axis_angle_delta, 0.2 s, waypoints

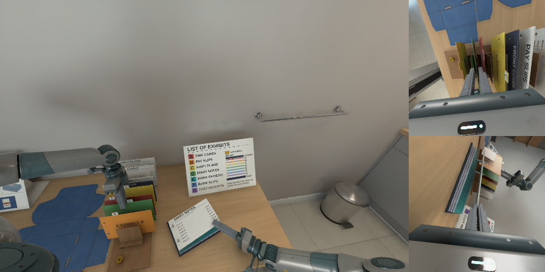R 500 117 78, 20 98 -7, -13 10 99, 3. L 393 524 165, -18 -10 -98, 84 50 -21, 12. Base. Camera 137 34 852, 75 29 -59, 36 -93 0

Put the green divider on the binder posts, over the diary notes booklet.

right position: -0.1 0.0 -1.1; rotation: -0.59 -0.81 -0.02 1.5; gripper: 0.0
left position: -0.2 -0.1 -1.2; rotation: 0.38 -0.91 0.16 0.1
base: 0.0 0.0 0.0
